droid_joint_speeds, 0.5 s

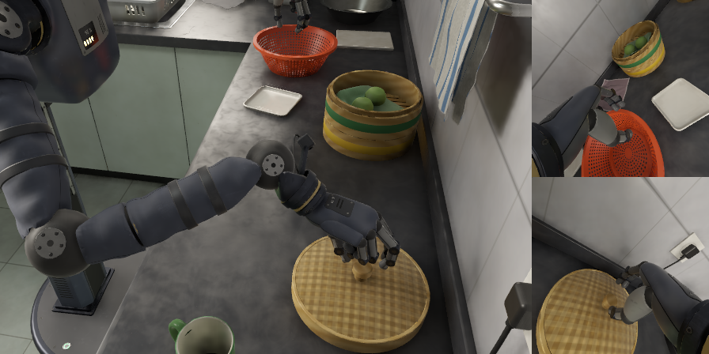R joints 34 38 -31 94 12 -64 47, 664 -318 93, 30 -7 -95, 92 -24 31, 46, tips 15 16 124, 24 77 126, 7 78 125, -10 40 66, -22 39 60. L joints 105 91 -107 105 97 -51 -14, 480 442 182, 0 0 -100, -91 42 0, 46, tips 15 -16 125, 24 -77 125, 6 -77 125, -10 -40 66, -21 -39 59. Torso joints 691. Base. Camera 562 -817 648, -9 77 -63, 99 12 0

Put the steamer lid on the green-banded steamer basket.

[-0.02, 0.00, 0.00, -0.02, -0.01, 0.04, 0.01, 0.52, 0.000, 0.000, 0.000, 0.000, 0.000, 0.000, 0.000, 0.000, 0.000, 0.000, 0.000, 0.000, 0.000, 0.000, 0.000, 0.00, 0.01, 0.00, 0.01, -0.01, 0.00, 0.01, 0.52, 0.000, 0.000, 0.000, 0.000, 0.000, 0.000, 0.000, 0.000, 0.000, 0.000, 0.000, 0.000, 0.000, 0.000, 0.000, 0.000, 0.000, 0.000, 0.000]
